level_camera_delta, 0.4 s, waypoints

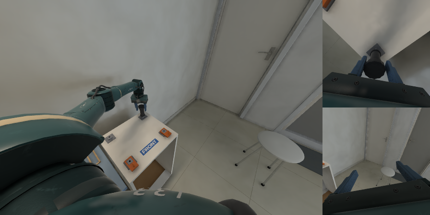R 474 267 -137, 33 12 94, 89 -38 -26, 110. L -153 528 630, 1 100 0, -99 1 11, 54. Base. Head 33 39. Camera 1333, 0 63 78, 100 0 0

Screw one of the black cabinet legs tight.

R500500500 L501499500499467500499 B500500500
